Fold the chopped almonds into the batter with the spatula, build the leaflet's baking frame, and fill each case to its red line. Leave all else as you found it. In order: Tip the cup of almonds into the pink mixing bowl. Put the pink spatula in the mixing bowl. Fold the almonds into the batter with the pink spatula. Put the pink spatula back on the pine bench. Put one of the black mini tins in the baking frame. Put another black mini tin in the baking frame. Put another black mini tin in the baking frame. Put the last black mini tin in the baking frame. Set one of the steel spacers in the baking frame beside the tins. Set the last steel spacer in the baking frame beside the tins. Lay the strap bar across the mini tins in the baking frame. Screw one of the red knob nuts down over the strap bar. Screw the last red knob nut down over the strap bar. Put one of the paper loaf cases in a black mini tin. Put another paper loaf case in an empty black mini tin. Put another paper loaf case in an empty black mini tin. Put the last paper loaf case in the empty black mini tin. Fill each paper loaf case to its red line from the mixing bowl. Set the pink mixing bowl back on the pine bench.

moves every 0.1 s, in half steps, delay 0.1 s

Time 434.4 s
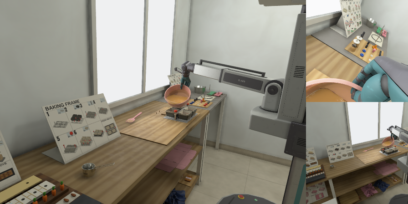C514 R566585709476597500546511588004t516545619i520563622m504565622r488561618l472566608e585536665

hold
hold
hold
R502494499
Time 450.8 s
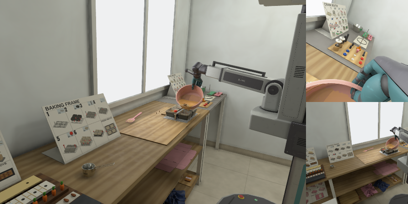C514 R588581693483598514550497587002t516545620i521561621m504564621r488560617l472566608e604537643

hold
hold
hold
hold
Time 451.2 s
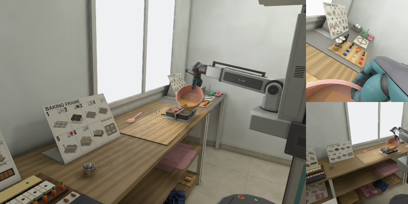C514 R588581693483598514550497587002t515545620i521561621m504564621r488560617l472566608e604537643

hold
hold
hold
hold
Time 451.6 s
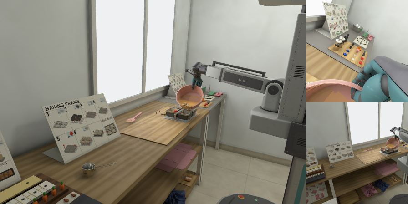C514 R588581693483598514550497587002t515545620i521561621m504564621r488560617l472566608e604537643

hold
hold
hold
hold
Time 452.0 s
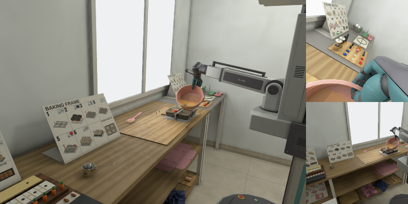C514 R588581693483598514550497587002t515545620i521561621m504564621r488560617l472566608e604537643

hold
hold
hold
hold
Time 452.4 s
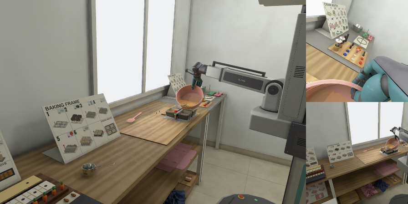C514 R588581693483598514550497587002t515545620i521561621m504564621r488560617l472566608e604537643

hold
hold
hold
hold
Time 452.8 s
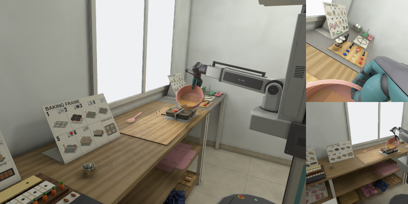C514 R588581693483598513550497587002t515545620i521561621m504564621r488560617l472566608e604537643

hold
hold
hold
hold
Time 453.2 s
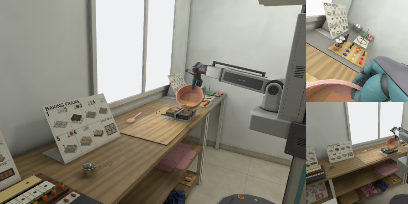C514 R588581693483598513550497587002t515545620i521561621m504564621r488560617l472566608e604537643

hold
hold
hold
hold
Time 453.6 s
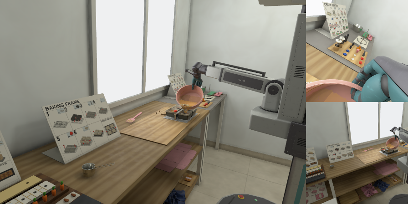C514 R588581693483598513550497587002t515545620i521561621m504564621r488560617l472566608e604537643

hold
hold
hold
hold
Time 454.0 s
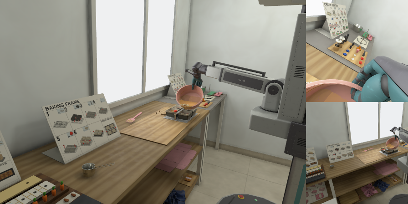C514 R588581693483598513550497587002t515545620i521561621m504564621r488560617l472566608e604537643

hold
hold
hold
hold
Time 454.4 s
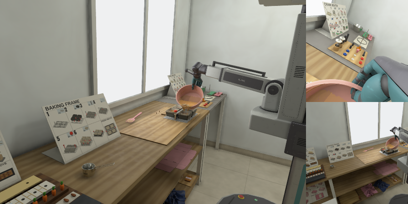C514 R588581693483598513550497587002t515545620i521561621m504564621r488560617l472566608e604537643

R503496501499504503500
R502496499503506503500
hold
R500496500499504503500
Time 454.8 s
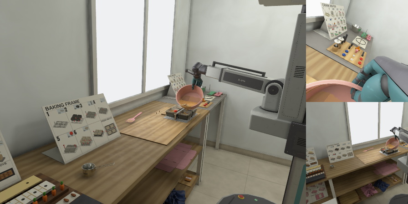C514 R588581693483597517552494585002t515545620i521561621m504564621r488561617l472566608e603538642

hold
hold
hold
hold
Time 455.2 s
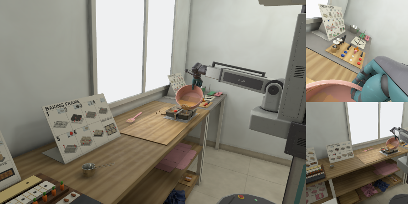C514 R588581693483597518553494584002t515545620i521561621m504563621r488560617l472566608e603538642

hold
hold
hold
hold
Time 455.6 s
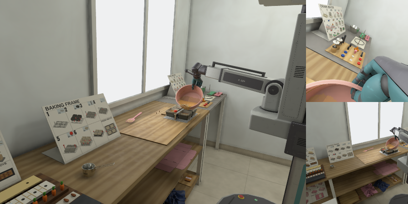C514 R588581693483597518553494584002t515545620i521561621m504563621r488560617l472566608e603538642

hold
hold
hold
hold
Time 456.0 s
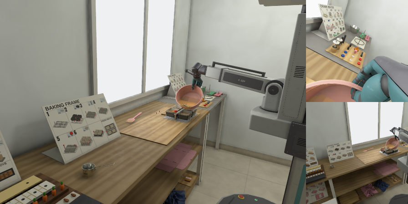C514 R588581693483597518553494584002t515545620i521561621m504563621r488560617l472566608e603538642

hold
hold
hold
hold
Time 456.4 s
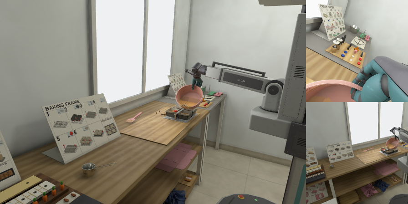C514 R588581693483597518553494584002t515545620i521561621m504563621r488560617l472566608e603538642

hold
hold
hold
hold
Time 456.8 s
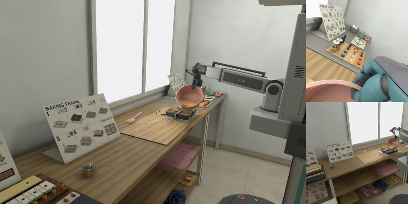C514 R588581693483597518553494584002t515545620i521561621m504563621r488560617l472566608e603538642

hold
hold
hold
hold
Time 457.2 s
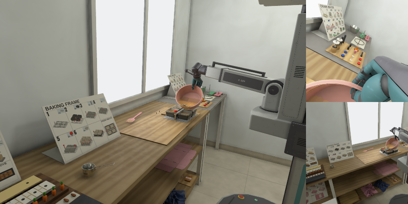C514 R588581693483597518553494584002t515545620i521561621m504563621r488560617l472566608e603538642

hold
hold
hold
hold
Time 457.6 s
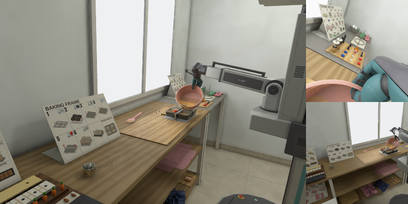C514 R588581693483597518553494584002t515545620i521561621m504563621r488560617l472566608e603538642

hold
hold
hold
hold
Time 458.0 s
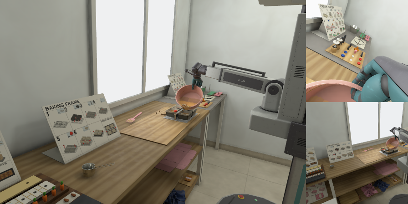C514 R588581693483597518553494584002t515545620i521561621m504563621r488560617l472566608e603538642

R503498501
R505502506492500506500
R508508512486500508500
R510514517481500511500
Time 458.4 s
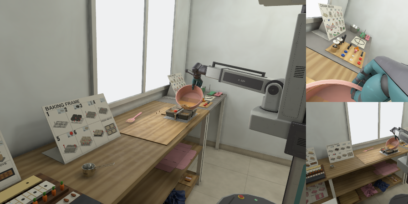C514 R589582693482597516553496584002t515545620i521561621m504563621r488560617l472566608e604538643

R510518517479500512500
R508512512484500509500
R503506507
R502502504495500502500
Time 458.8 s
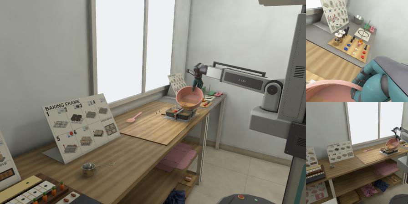C514 R590586696476597506553508584002t515545620i521561621m504563621r488560617l472566608e607538650

R501500502495502502500
R503500501
R503500503495500502500
hold
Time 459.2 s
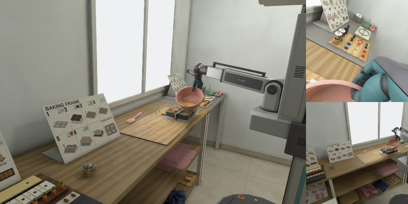C514 R590587696475597505554509584002t515545620i521561621m504564621r488561617l472566608e607539650

R501498502495500504500
R501500502494500505500t505520489m501491496r500497499
hold
R501500502495500502500
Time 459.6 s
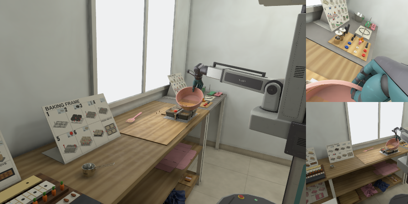C514 R590587697474597503553511584002t516545620i521561621m505563621r488561617l472566608e608539651

R502498505495500502500
R512496521
R523492540
R535486563
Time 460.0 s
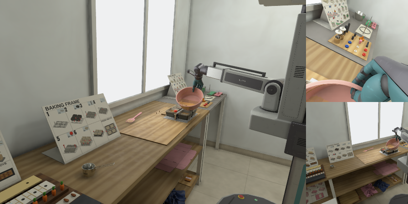C514 R591587698474597503553512584002t516545620i521561621m505563621r488561617l472566608e609539653

R545482579
R550482585
R546482582
R534478559504500498500
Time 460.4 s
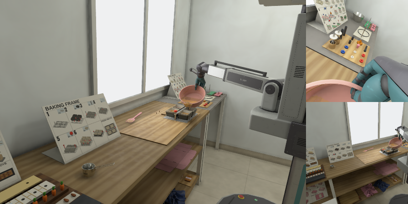C514 R601585716474596502553513584002t516545620i521561621m505563621r488561617l472566608e617536671

R519474533513500494500
R503474507516500493500
R493476490516500491500
R490478483516500491500
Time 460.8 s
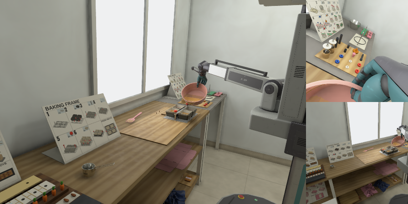C514 R605580722479597512553501585002t516545620i521560621m505563621r488561617l472566608e616535669

R492478482516500491500
R490480483515502493500
R492484486513502494500
R494488492507500497500
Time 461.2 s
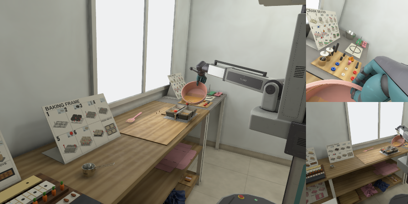C514 R603577719486596524553487584002t516545620i521560621m505563621r488560617l472566608e613536662

R498492496m500493497
R499494498498500501500
R499496498500500500500
R498496496
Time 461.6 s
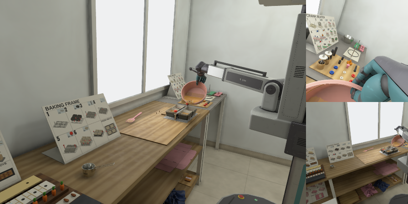C514 R602575718488595529553482583002t516545620i521560621m505563621r488560617l472566608e612537659

R499496498498500501500
R499494498498500501500
R499494498500500500500
hold
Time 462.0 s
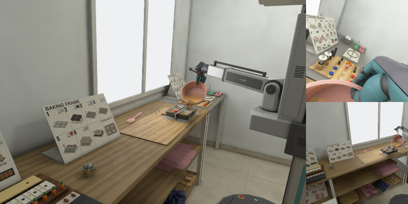C514 R602575718489595530553480583002t516545620i521560621m505563621r488560617l472566608e611537658

hold
R499496498498500501500
R499494498500500500500
hold
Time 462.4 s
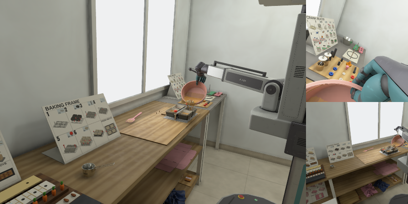C514 R602575717490594531553479582002t516545620i521560621m505563621r488560617l472566608e611537658

R501496497500500500500
R499496498
R499496498500500500500
R499494498
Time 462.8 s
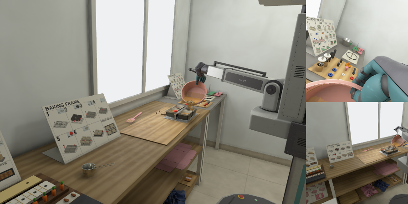C514 R602575717491594533552477582002t516545620i521560621m505563621r488560617l472566608e611538657

R498494496500500500500
R498496496500500500500
R499496498500500500500
R499496498500500500500
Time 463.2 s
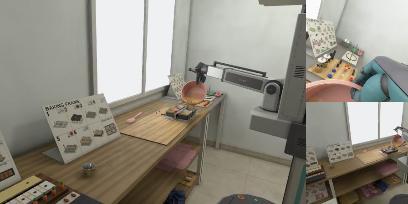C514 R602574717492594534552475581002t516545620i521560621m505563621r488560617l472566608e610538656

R499496498500500500500
R498496496500500500500
R497496497500500500500
R499496498500500500500
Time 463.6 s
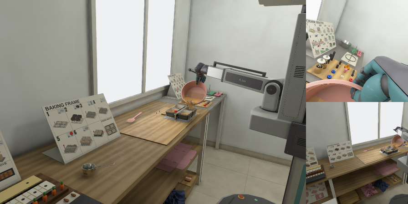C514 R601574716493593536552473581002t516545620i521560621m505563620r488560617l472566608e609539655

R499496498500500500500t504521489m500494498l500499500
hold
R500496500
hold
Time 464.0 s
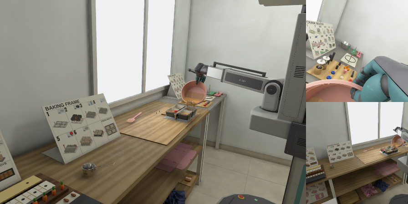C514 R601574716493593537552471581001t516545620i521560621m505563621r488560617l472565608e609539654

R500496500498500501500
Ri499486495
hold
hold
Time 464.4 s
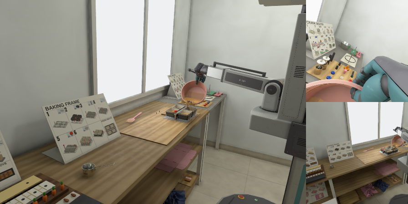C514 R601574716493593537552471581001t516545620i521560621m505562621r488560617l472565608e609539654

hold
hold
hold
hold
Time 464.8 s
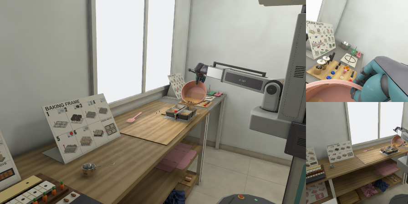C514 R601574716493593537552471581001t516545620i521560621m505562621r488560617l472565608e609539654

hold
hold
hold
hold
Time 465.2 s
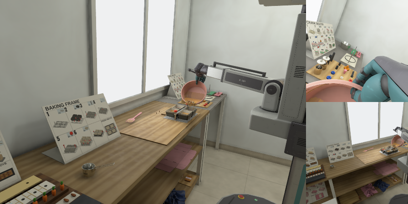C514 R601574716493593537552471581001t516545620i521560621m505562621r488560617l472565608e609539654

hold
hold
hold
hold
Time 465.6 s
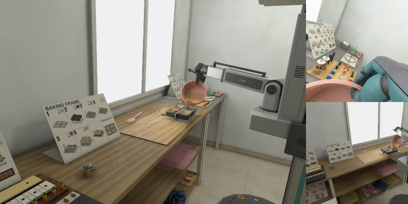C514 R601574716493593537552471581001t516545620i521560621m505562621r488560617l472565608e609539654

hold
hold
hold
hold
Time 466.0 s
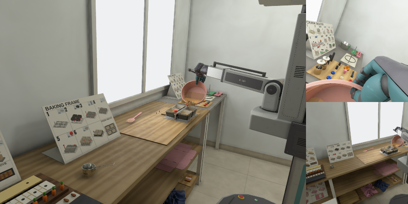C514 R601574716493593537552471581001t516545620i521560621m505562621r488560617l472565608e609539654

hold
hold
hold
hold
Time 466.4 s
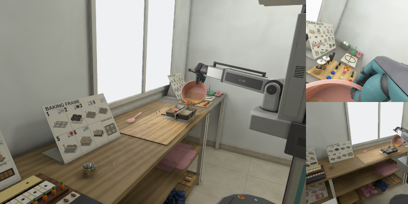C514 R601574716493593537552471581001t516545620i521560621m505562621r488560617l472565608e609539654

R501498502
hold
hold
hold
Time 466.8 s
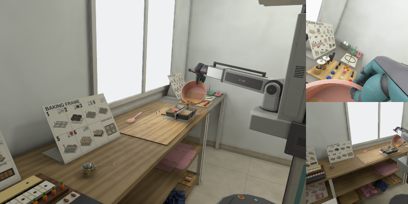C514 R601574716493593537552471581001t516545620i521560621m505562621r488560617l472565608e609539654

hold
hold
hold
hold
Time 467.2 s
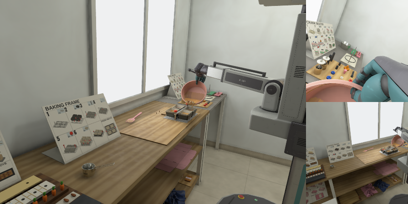C514 R601574716493593537552471581001t516545620i521560621m505562621r488560617l472565608e609539654

hold
hold
hold
hold
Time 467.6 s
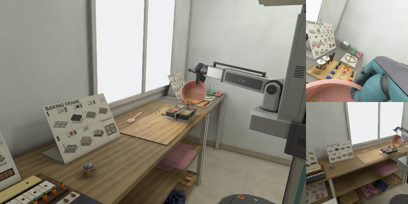C514 R601574716493593537552471581001t516545620i521560621m505562621r488560617l472565608e609539654

hold
R503502507494500505500
R508506514486500508500
R512510521479500512500
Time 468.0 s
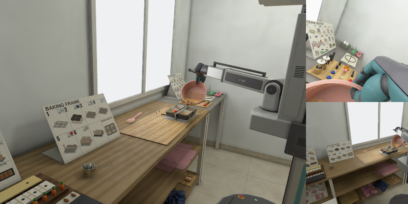C514 R602575717492593535552474581001t516545620i521560621m505562621r488560617l472565608e610538657

R513514525475500513500t504522489m499495499r500497499
R512512521479500512500
R508506514486500508500
R503502507492500506500m500493498l500499500
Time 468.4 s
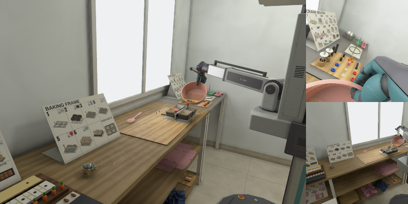C514 R604578721484596521554490584001t515545620i521560621m504563621r488560617l472565608e614536665

R502500504
R501500502496500502500
hold
R503498501496502502500
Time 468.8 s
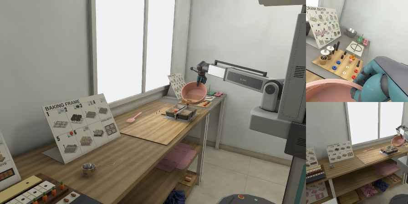C514 R604578721483597519554493584001t515545620i521560621m504563622r488560617l472564608e615536666

R503498503495502502500
hold
R501500502
R501500502496500502500
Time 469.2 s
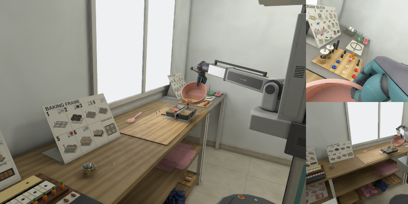C514 R604579722482597518554494584001t515545620i521560621m504563622r488560617l472564608e615536667

R501498502
R501488502495500504500
R494480505
R467480519
